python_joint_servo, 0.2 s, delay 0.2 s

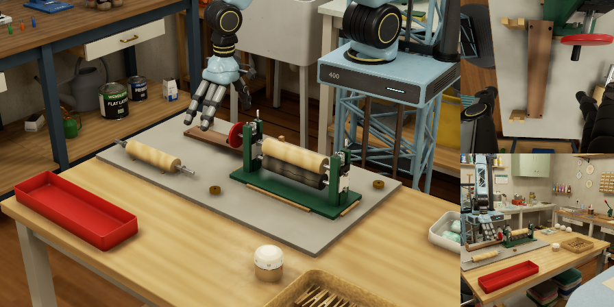R joints 15 20 -9 124 5 36 -24, 539 -195 122, 0 0 -100, 100 -5 0, 152, tips 0 -91 176, 30 124 157, 0 89 178, -30 124 157. Torso joints 491. Base. Camera 1923 916 936, -69 -55 -47, -61 79 -2
arm.servo_j([0.258, 0.351, -0.149, 2.163, 0.091, 0.636, -0.425])
arm.gripper.move(0.152)
arm.move_thumb(0.000, -0.091, 0.176)
arm.move_index(0.030, 0.124, 0.157)
arm.move_middle(0.000, 0.089, 0.178)
arm.move_ring(-0.030, 0.124, 0.157)
torso.move(0.491)
base.move(0.000, 0.000, 0.000)

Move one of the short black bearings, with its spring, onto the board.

arm.servo_j([0.255, 0.295, -0.105, 2.137, 0.052, 0.712, -0.549])
arm.gripper.move(0.128)
arm.move_thumb(0.000, -0.076, 0.176)
arm.move_index(0.030, 0.125, 0.157)
arm.move_middle(0.000, 0.072, 0.178)
arm.move_ring(-0.030, 0.125, 0.157)
